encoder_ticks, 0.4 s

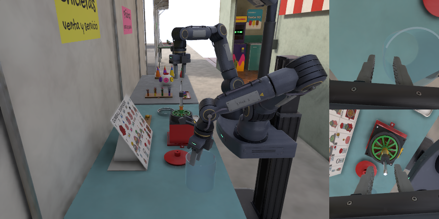R joints -16 17 21 86 -22 91 100, 396 -87 388, 0 0 -100, -88 -48 0, 37. L joints -87 -32 -103 114 -50 54 -29, 369 391 153, 17 -13 -98, -58 -81 1, 33. Torso joints 501. Base. Camera 484 1148 641, 0 -94 -34, -100 1 -2
1861,2240,2285,3027,1803,3078,3191,37,1054,1688,879,3343,1476,2666,1714,33,501,0,0,2048

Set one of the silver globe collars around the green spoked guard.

1948,2256,2235,3001,1748,3044,3038,37,1055,1688,879,3343,1476,2666,1714,33,501,0,0,2048
